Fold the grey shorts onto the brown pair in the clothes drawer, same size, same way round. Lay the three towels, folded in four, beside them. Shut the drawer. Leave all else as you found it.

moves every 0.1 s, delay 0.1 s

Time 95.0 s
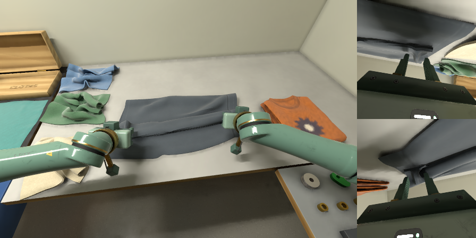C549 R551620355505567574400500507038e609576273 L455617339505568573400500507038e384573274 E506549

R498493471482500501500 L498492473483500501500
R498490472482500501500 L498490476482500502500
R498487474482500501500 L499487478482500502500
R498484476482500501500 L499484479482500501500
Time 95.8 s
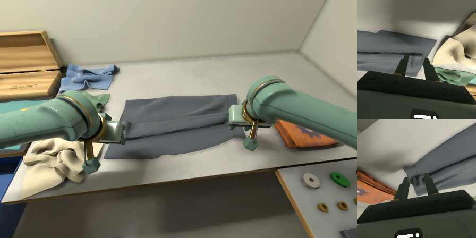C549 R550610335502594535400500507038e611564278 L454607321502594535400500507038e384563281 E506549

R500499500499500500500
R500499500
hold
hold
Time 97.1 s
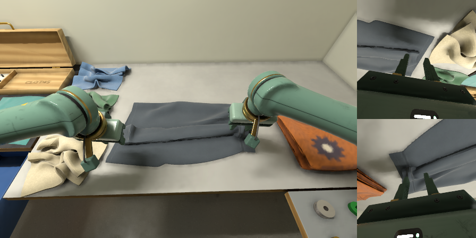C549 R550609335502594534400500507038e610563276 L454607321502594534400500506038e384563281 E506549

B520484530
B517487524
B513491518
B508494511
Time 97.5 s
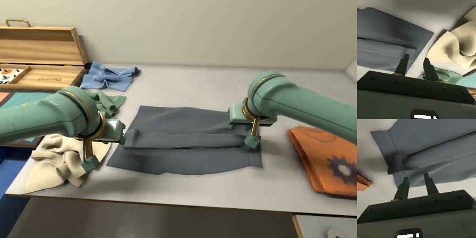C549 R550610335502594534400500507038e610563277 L454607321502594534400500506038e384563281 E506549

hold
hold
hold
hold
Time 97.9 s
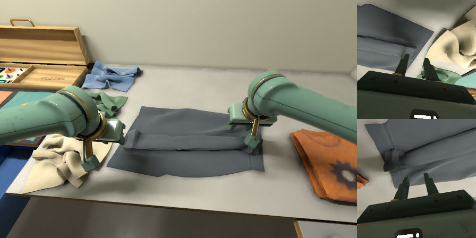C549 R550609335502594534400500507038e610563279 L454607321502594534400500506038e384563281 E506549

hold
hold
hold
R498503499493500500500 L507503503493500500500
R496506498486499501500 L515507507486499501500
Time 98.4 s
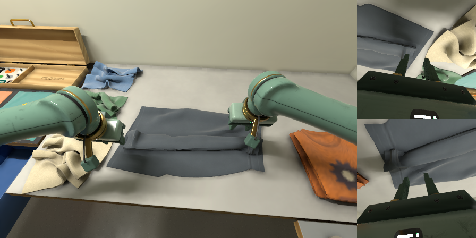C549 R550610335502594533400500507038e610563280 L454608321502594533400500506038e386563283 E506549

R494507499484499501500 L519508509484499501500
R495506498484499501500 L519507508484499501500
R494505497483499501500 L519507508483500501500
R494505497483499501500 L519507508483500500500
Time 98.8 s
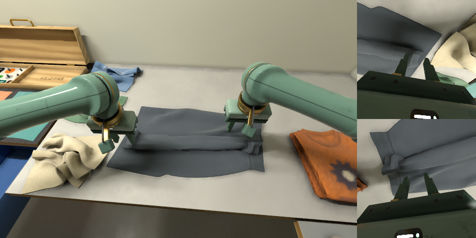C549 R548613334501600509400500505038e603561285 L462611325500600509400500505038e397563293 E506549

R495505498484500500500 L518507508484499500500
R495505498484500500500 L518506508484499501500
R495504498484499501500 L518505508484500501500
R495504498484499501500 L519505508484499500500
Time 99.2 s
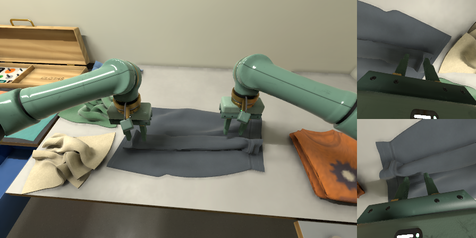C549 R545615334500599484400501504038e594559290 L470614329499599484400500504038e411563301 E506549

R495504498484499501500 L518506508484499501500
R494503498484499501500 L518506508485499501500
R495504498484499500500 L518505508485499501500
R495503498485499500500 L517504508485499500500
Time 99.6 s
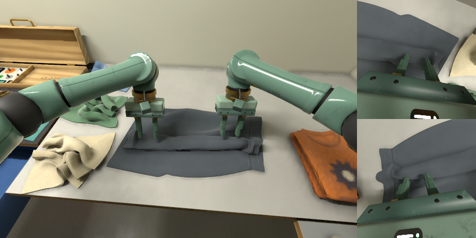C549 R543617333499592460400500503038e582558295 L478617333499592460400500503038e428562307 E506549

R497501499491500500500 L510502505491500500500
L504500501
hold
hold
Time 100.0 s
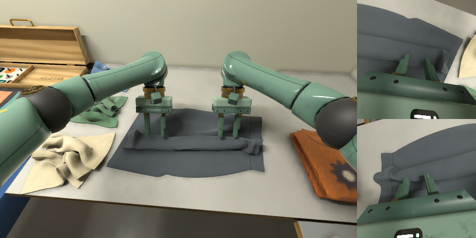C549 R542618333499587450400500502038e576558297 L482618334499586450400500503038e435561308 E506549

hold
L499500500
L499500500
L499500500
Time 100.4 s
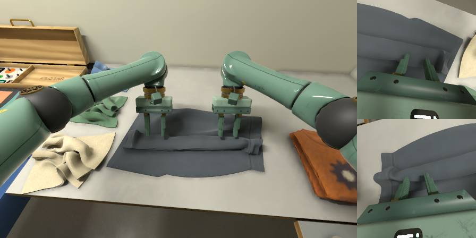C549 R542618333499587450400500502038e576558297 L482618335499587450400500503038e435561308 E506549

L499500500
hold
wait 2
R497504497 L500504500
R494508495 L500508500
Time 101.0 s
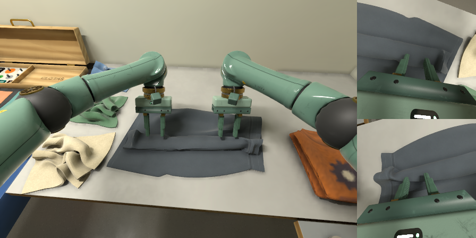C549 R542618333499587450400500502038e576558297 L482618335499587450400500503038e435562308 E506549

R493510494 L500510499
R494509495 L500509499
R496506497 L500506499
hold
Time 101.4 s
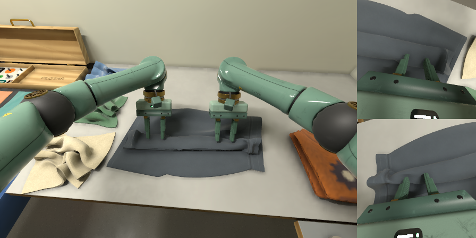C549 R539622330499587450400500502038e575561296 L482623335499586450400500503038e436564308 E506549

hold
R501499499
hold
hold
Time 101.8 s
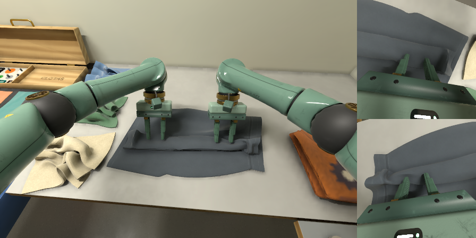C549 R539622330499587450400500502038e576561296 L482623335499587450400500503038e436564308 E506549

hold
hold
L501499499
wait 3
L500500500
R500501499 L500501500
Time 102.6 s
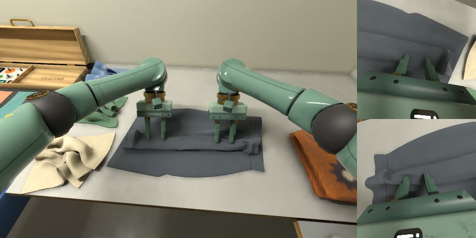C549 R539622330499587450400500502038e576561296 L482622335499587450400500503038e436564308 E506549

hold
hold
hold
R500500500 L500500499
R500501500 L500501499
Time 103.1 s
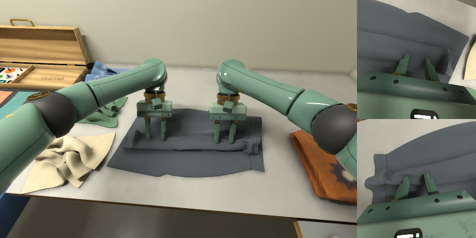C549 R539623330499587450400500502038e576561296 L482623335499587450400500503038e437564308 E506549

hold
hold
hold
R500500499 L500501500
R500501499
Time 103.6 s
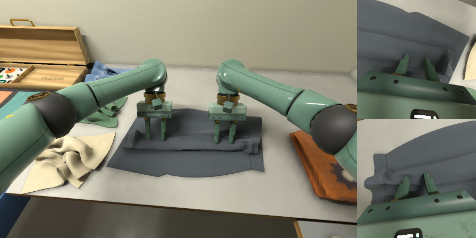C549 R539623330499587450400500502038e575561296 L482623335499587450400500503038e437564307 E506549

hold
L500500499
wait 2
R500500500
R500501500 L500501499
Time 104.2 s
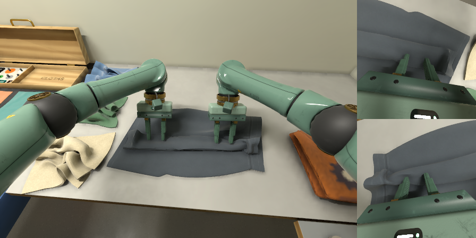C549 R539623330499587450400500502038e575561296 L482624335499587450400500503038e437565307 E506549

hold
hold
hold
R500500499 L500501500
R500501499
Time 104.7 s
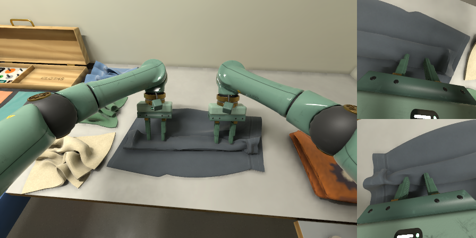C549 R539624330499587450400500502038e575562296 L482624335499587450400500503038e437565307 E506549

R500501500 L500501499
hold
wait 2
R500500499
R500501499
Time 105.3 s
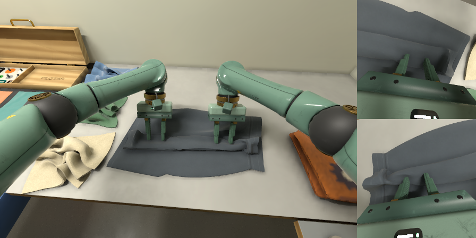C549 R539624330499587450400500502038e575562296 L482624335499587450400500503038e437565307 E506549

hold
hold
R500500500
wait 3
R500501500
hold
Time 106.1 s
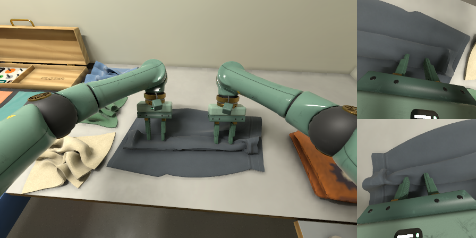C549 R539625330499587450400500502038e575562296 L482624335499587450400500503038e437565307 E506549

hold
hold
hold
R500501499
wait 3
R500500500
R500500500500500500495 L500500499500500500495
R499500500 L501500499
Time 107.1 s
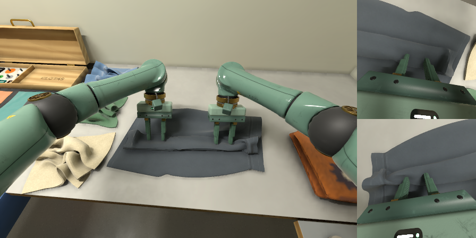C549 R539625330499587450400500502036e575562296 L482624335499587450400500503034e437565308 E506549

R499500500500500500490 L501500500500500500494
R499500499 L501500500
R499500499500500500496 L501500499500500500495
R499500500
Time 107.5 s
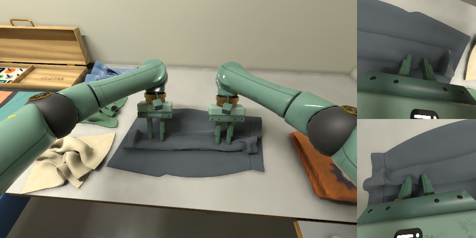C549 R539625330499587450400500502023e574562296 L482624335499586450400500503023e437565308 E506549

R498500500500500500494 L501500499500500500494
hold
R499500499500500500494 L501500500500500500494
R499500500 L502500500
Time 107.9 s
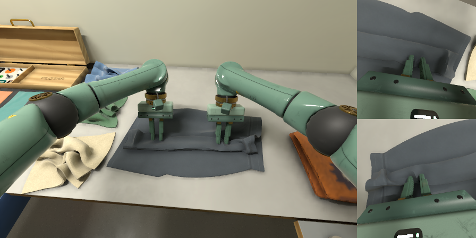C549 R538625330499587450400500502012e574562296 L483624335499586450400500503012e438565308 E506549

R499501500500500500496 L501500500500500500496
L501500499
L500501499501500500495
R500500500 L501501500
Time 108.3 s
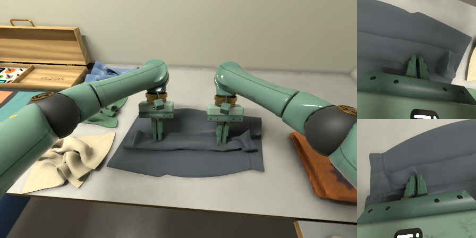C549 R538625331499587450400500502007e573562296 L484624335499586450400500503002e438565308 E506549

hold
R500501499
R500501499
hold
hold
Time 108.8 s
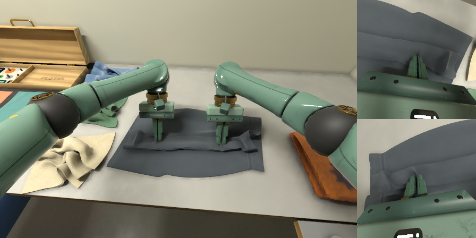C549 R538625331499587450400500502007e573562296 L484624335499587450400500503002e438565308 E506549

hold
R500497498505500500500 L500497497505500500500
R499494496510500500500 L500494494510500500500e477503497
R499492494512500500495 L500491493512500500500
R499492493512500500500 L500491493511500500500
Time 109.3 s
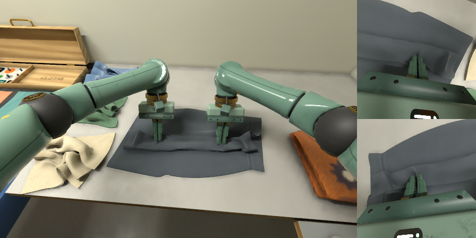C549 R537623330499591458400500502006e582562294 L484622333499591459400500503002e431565306 E506549

R499492494511500500500 L500491494511500499500
R499492494511500500500e520501493 L500491494511500499500
R498491494511500499500e518501493 L499490494511500500500
R499492495510500499500 L500491494510500500500
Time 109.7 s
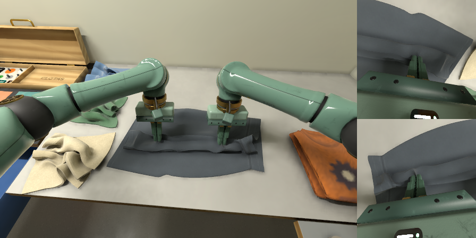C549 R537620327499597475400500502003e591561291 L484618331500597475400500503002e422564305 E506549

R499494497507500500500 L500494496506500500500
L500498498502500500500
hold
hold
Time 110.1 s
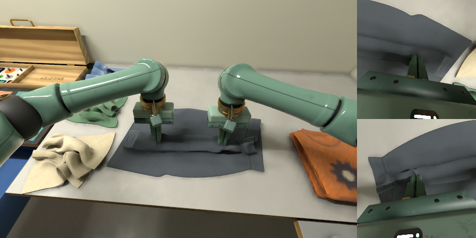C549 R536618326500599483400500502003e593561290 L484616329500599483400500503002e420564305 E506549

hold
hold
R500497497506500500500 L499495495507500500500
R500495494513500499500 L499492491513500499500
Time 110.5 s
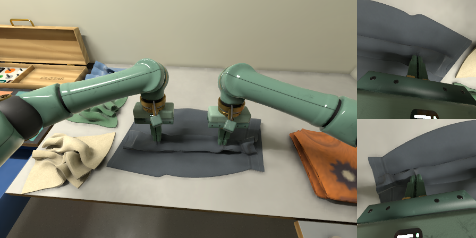C549 R536617325500599489400500502003e595561289 L484615328500599490400500503002e419563304 E506549

R500494491516500499500 L499491488516500499500
R499495491516500499500 L498492489516500500500
R499496492515500500500 L498495490515500500500
R500497492515500500500 L498496490515500500500
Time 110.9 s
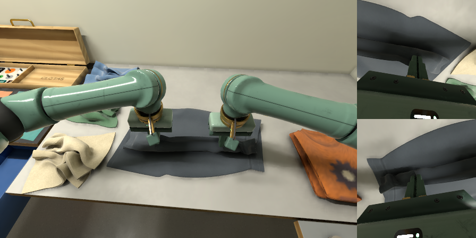C549 R536616322500599510400500502003e601562286 L483613324500599511400500503002e413563302 E506549

R500498492516500499500 L498497489515500500500e493505495
R500499492516500499500 L499498489516500500500
R499501492516500500500 L498501489516500500500
R500502492516500500500 L498502489516500500500
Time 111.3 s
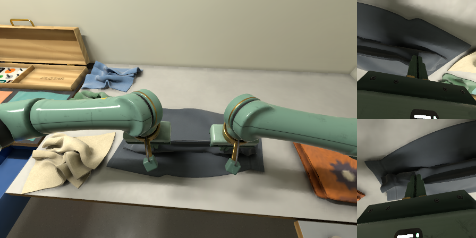C549 R536615319501593537400500502003e606565282 L483612319501593537400500503002e410565300 E506549

R500502491516500499500 L498503489516500500500
R500503491515500499500 L498504489515500500500
R500504491516500499500 L499506488516500500500
R500505492516500499500 L499507489516499500500
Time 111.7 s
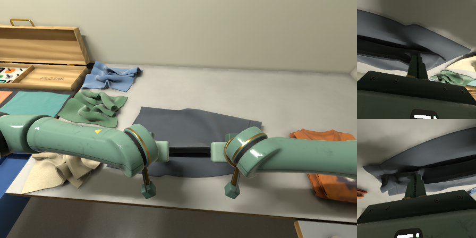C549 R536617315501583555400500502003e607571278 L482614315501583555400500503002e411570298 E506549

R500506492516500499500 L498508489516499500500
R500507492516501500500 L498509489516500500500
R500508491516501500500 L498511489516500500500e502529482
R501508491515500499500 L498512490515500500500e500531478
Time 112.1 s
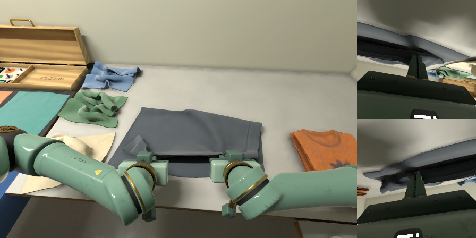C549 R535620312502568573400500503003e607579272 L482618311502568573400500502002e412580293 E506549

R500505494510500499500 L498508493510500500500
R500502498
hold
hold
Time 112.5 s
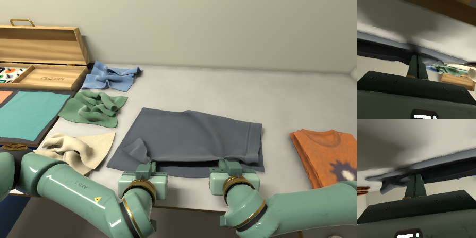C549 R535621310502561579400500502003e607582270 L482620309502561579400500503002e412585290 E506549

hold
R501500500500500500514 L499500500500500500515
R501500500500500500513
hold
hold
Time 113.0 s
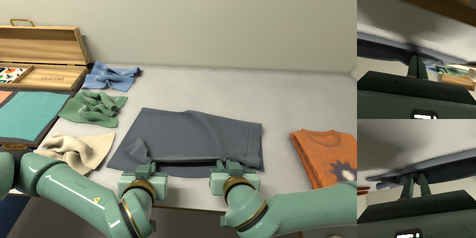C549 R535621310502561579400500502016e607581270 L481620309502561579400500503008e412585290 E506549

hold
hold
R500500500500500500517 L500500499500500500516
hold
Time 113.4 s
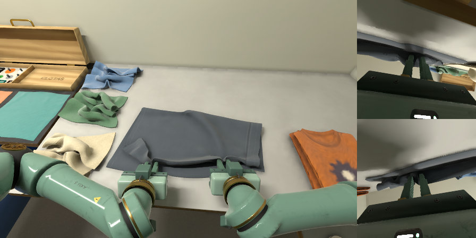C549 R535621311502561579400500502018e607581270 L481620309502561579400500503033e412585290 E506549

hold
hold
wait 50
R500497495493500500500 L499497496493500500500e497504494
R500495490486500500500 L498495491486500501500e495508490
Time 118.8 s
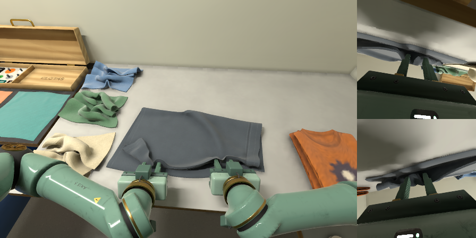C549 R536621310502563578400500502033e607581271 L481620309502562578400500503033e412586289 E506549

R499494488484500500500 L497494491484500501500
R500493489484500500500 L497493493484500500500
R501492491484500501500 L497492496484500500500e497487509
R502491492484500501500 L496492497484500501500e496482513
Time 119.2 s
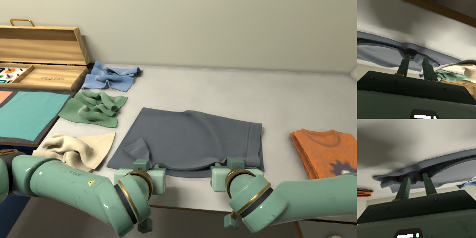C549 R536619306501579561400500502033e607578273 L480618305502579561400500503033e410585289 E506549

R503490493483500500500 L494491500484499501500
R504490495483501500500 L494490502484499501500
R504489496484501500500 L493489503483500501500
R505487497484500500500 L493489505483500500500
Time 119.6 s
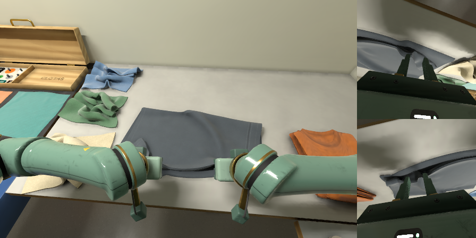C549 R537614303501592540400500503033e608570277 L478613305501592540400500502033e407576293 E506549

R506486499483500500500 L492488508484500500500
R506487500484500501500 L492488509485500500500
R503491500491500501500 L495492506491500500500
R501496499497500500500
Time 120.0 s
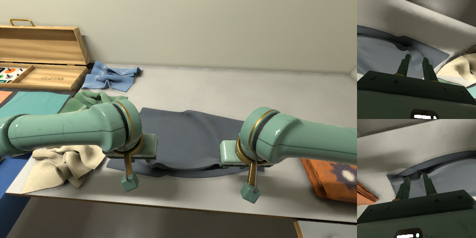C549 R539609303500598519400500502033e610563279 L475609309501598518400500502033e404570295 E506549

hold
hold
hold
hold
L505497515496505502495
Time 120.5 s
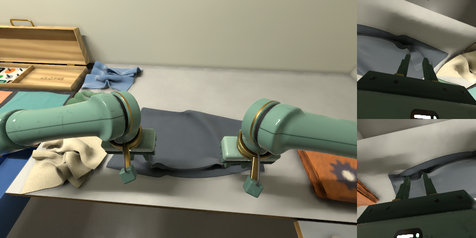C549 R539608302500598517400500502033e610563279 L474608309501598518400500502033e403569295 E506549

L509495530492511503491
L511496535490513503500e522499512
R500500500 L509499531491512503495e523501511
L508501527491512504500e524499511
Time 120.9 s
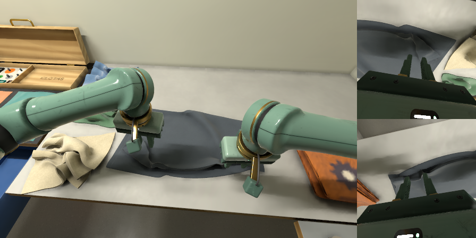C549 R539608302501598517400500502033e610563279 L479607324497600503402496522019e412568300 E506549

L507503526491513504495
L507506523491513503500
L505509520492513503496
L504512516492513504500
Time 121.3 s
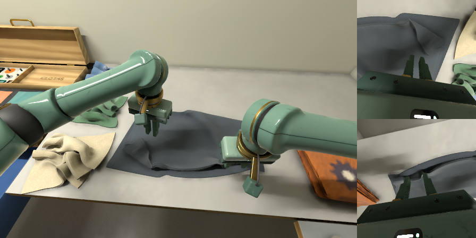C549 R539609302501598517400500502033e610563279 L481610332492599491408496539010e423568304 E506549

L503514512491512504497
L502517510491513503500e522499504
L500519507492513503495e520499503
L499522503492512504500e520504501
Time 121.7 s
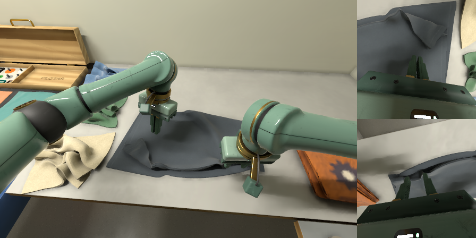C549 R539609303501598517400500502033e610563279 L482617337484596479417498556000e433568306 E506549

L498523500493511503500e518509498
L494515494497508501500e499510496
L489505487502503499500e480508494
L486500484504500497500
